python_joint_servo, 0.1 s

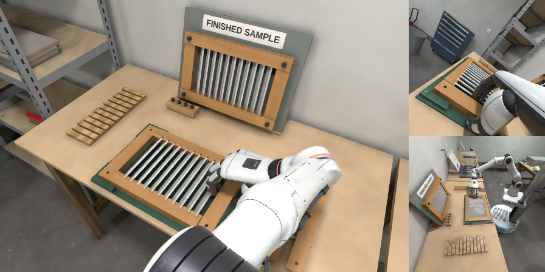R joints -15 34 87 24 92 -147, 548 322 41, -9 21 -97, -40 89 23, 50, tips 21 31 176, 34 103 178, 9 102 178, -14 57 89, -31 56 81. Torso joints 403. Base. Camera 244 -6 736, 40 58 -71, 82 -57 0
arm.servo_j([-0.265, 0.599, 1.510, 0.415, 1.600, -2.563])
arm.gripper.move(0.050)
arm.move_thumb(0.021, 0.031, 0.176)
arm.move_index(0.034, 0.103, 0.178)
arm.move_middle(0.009, 0.102, 0.178)
arm.move_ring(-0.014, 0.057, 0.089)
arm.move_little(-0.031, 0.056, 0.081)
torso.move(0.403)
base.move(0.000, 0.000, 0.000)

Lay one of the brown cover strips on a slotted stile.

arm.move_ring(-0.014, 0.057, 0.092)
arm.move_little(-0.030, 0.056, 0.084)
